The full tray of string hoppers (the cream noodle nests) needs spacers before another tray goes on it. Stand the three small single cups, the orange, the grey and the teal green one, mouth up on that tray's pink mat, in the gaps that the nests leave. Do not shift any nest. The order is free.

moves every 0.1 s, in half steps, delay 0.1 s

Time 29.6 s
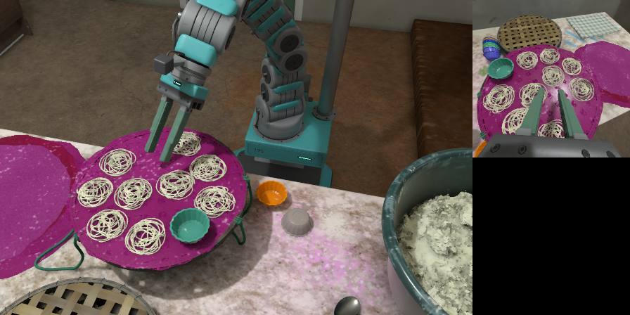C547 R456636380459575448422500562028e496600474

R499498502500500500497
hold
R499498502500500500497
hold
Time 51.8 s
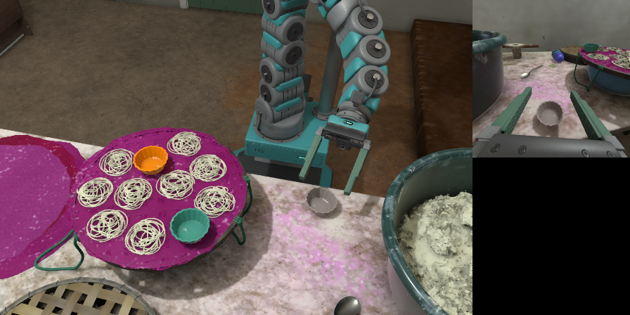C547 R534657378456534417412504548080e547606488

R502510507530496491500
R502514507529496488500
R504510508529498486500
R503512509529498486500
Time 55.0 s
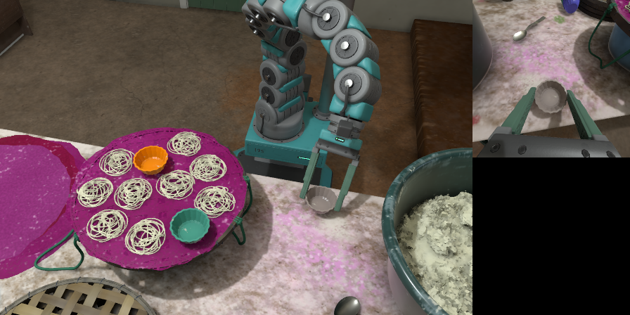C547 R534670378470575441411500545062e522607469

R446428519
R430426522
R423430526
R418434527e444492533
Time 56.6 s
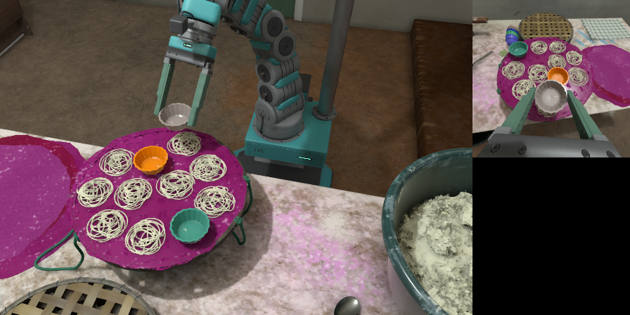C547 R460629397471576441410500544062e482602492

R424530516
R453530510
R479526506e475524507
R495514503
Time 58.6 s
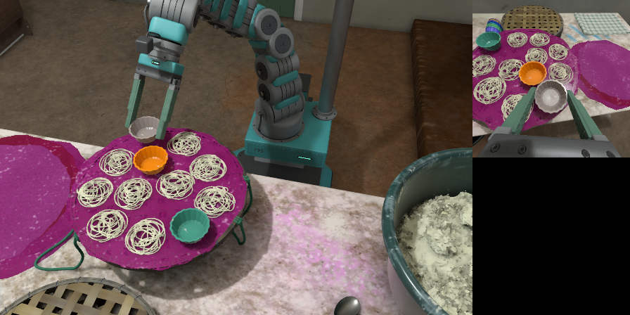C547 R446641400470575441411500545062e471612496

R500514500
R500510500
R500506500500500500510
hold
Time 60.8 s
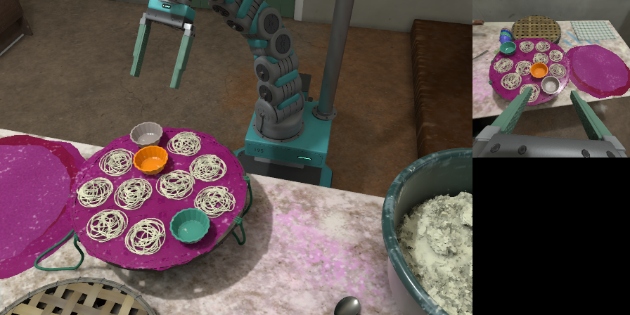C547 R453619413470575441411500545080e478599505

hold
hold
hold
hold
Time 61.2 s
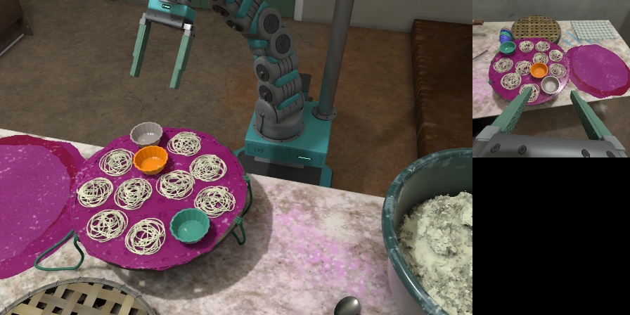C547 R453619413470575441411500545080e478599505

hold
hold
hold
hold
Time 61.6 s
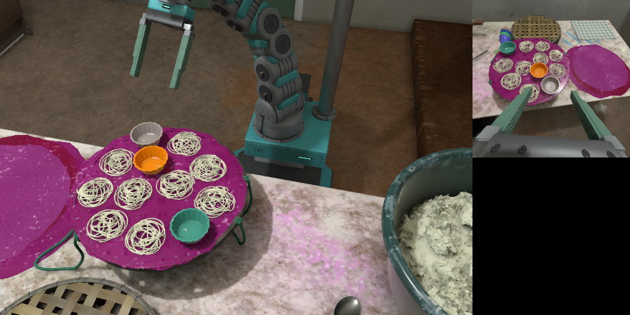C547 R453619413470575441411500545080e478599505

done
